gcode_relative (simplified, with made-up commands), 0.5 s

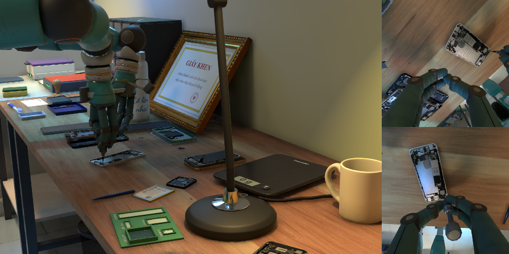R 506 -109 62, 0 0 -100, 13 -99 0, 3, tips 0 -10 144, 12 8 146, -12 12 145. L 581 20 56, -28 -12 -95, -70 -65 29, 0, tips 0 4 145, 12 -4 146, -12 -5 146. Base. Camera 172 -1256 391, 43 87 -25, 90 -45 -2

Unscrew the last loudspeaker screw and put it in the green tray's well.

T1 G91 G1 X-0.8 Y0.4 Z-0.5 A0.0 B0.0 C0.0 S0.0
T1 M100 (thumb) 0.0 -5.8 4.3
T1 M100 (index) 0.0 4.7 1.9
T1 M100 (middle) 0.0 4.3 3.3
